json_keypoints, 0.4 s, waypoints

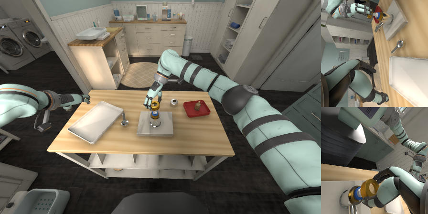R 512 23 981, 0 0 -100, -67 74 0, 41, tips 13 11 104, 18 66 105, 3 65 105. L 491 361 1003, 43 38 -82, -66 75 1, 59, tips 13 -4 104, 18 -75 106, 3 -75 105. Camera 153 1 1352, 68 -1 -73, -1 -100 0
{"right": {"points": [512.3, 23.1, 1100.8, 532.9, 0.4, 980.8, 491.7, 45.9, 980.8], "thumb": [12.6, 11.4, 104.3], "index": [17.9, 65.8, 105.3], "middle": [3.2, 65.1, 105.3]}, "left": {"points": [440.0, 315.2, 1101.5, 465.0, 390.6, 1003.3, 517.2, 331.1, 1002.8], "thumb": [12.6, -3.6, 104.4], "index": [17.9, -75.3, 105.6], "middle": [3.1, -75.2, 105.1]}}

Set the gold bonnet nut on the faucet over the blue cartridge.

{"right": {"points": [511.0, 22.5, 1066.2, 526.6, 5.2, 946.2, 495.3, 39.8, 946.2], "thumb": [13.7, 25.0, 102.4], "index": [17.7, 56.4, 104.1], "middle": [3.5, 60.0, 104.2]}, "left": {"points": [439.9, 315.2, 1101.4, 464.8, 390.8, 1003.2, 517.2, 331.0, 1002.6], "thumb": [12.7, -4.1, 104.4], "index": [17.9, -75.5, 105.6], "middle": [3.2, -75.4, 105.1]}}
